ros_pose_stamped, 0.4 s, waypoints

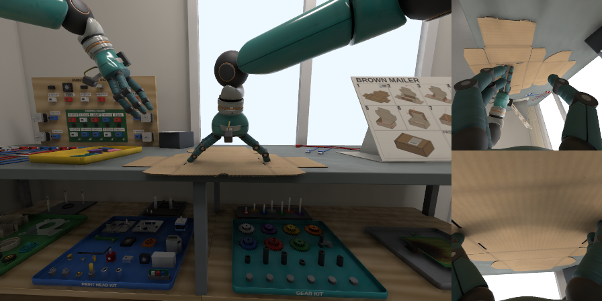R 650 10 799, 40 2 -92, -2 100 2, 126, tips 0 -102 125, 12 105 127, -12 101 130. L 660 248 950, 28 -47 -84, 96 13 25, 70, tips 0 45 146, 12 -42 147, -12 -42 147. Base. Head 2 8. Camera 179 3 899, 99 3 -14, 3 -100 0
right_pose: {position: {x: 0.6502, y: 0.0096, z: 0.7993}, orientation: {x: -0.006, y: 0.979, z: 0.011, w: 0.202}}
right_gripper: {position: 0.1261}
right_thumb: {thumb_x: 0.0000, thumb_y: -0.1021, thumb_z: 0.1253}
right_index: {index_x: 0.0115, index_y: 0.1048, index_z: 0.1265}
right_middle: {middle_x: -0.0115, middle_y: 0.1008, middle_z: 0.1296}
left_pose: {position: {x: 0.6603, y: 0.2475, z: 0.9500}, orientation: {x: 0.654, y: 0.701, z: -0.080, w: 0.275}}
left_gripper: {position: 0.0697}
left_thumb: {thumb_x: 0.0000, thumb_y: 0.0445, thumb_z: 0.1458}
left_index: {index_x: 0.0115, index_y: -0.0423, index_z: 0.1469}
left_middle: {middle_x: -0.0115, middle_y: -0.0423, middle_z: 0.1469}
base: {forward: 0.0000, left: 0.0000, turn_left: 0.000}
head: {pan: 0.035, tilt: 0.140}

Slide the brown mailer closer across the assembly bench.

right_pose: {position: {x: 0.5885, y: 0.0233, z: 0.7892}, orientation: {x: -0.015, y: 0.980, z: 0.008, w: 0.197}}
right_thumb: {thumb_x: 0.0000, thumb_y: -0.1007, thumb_z: 0.1261}
right_index: {index_x: 0.0115, index_y: 0.1004, index_z: 0.1300}
right_middle: {middle_x: -0.0115, middle_y: 0.1015, middle_z: 0.1291}
left_pose: {position: {x: 0.6714, y: 0.2595, z: 0.9379}, orientation: {x: 0.469, y: 0.806, z: -0.175, w: 0.317}}
left_gripper: {position: 0.0705}
left_thumb: {thumb_x: 0.0000, thumb_y: 0.0453, thumb_z: 0.1461}
left_index: {index_x: 0.0115, index_y: -0.0427, index_z: 0.1469}
left_middle: {middle_x: -0.0115, middle_y: -0.0427, middle_z: 0.1469}
head: {pan: 0.034, tilt: 0.139}
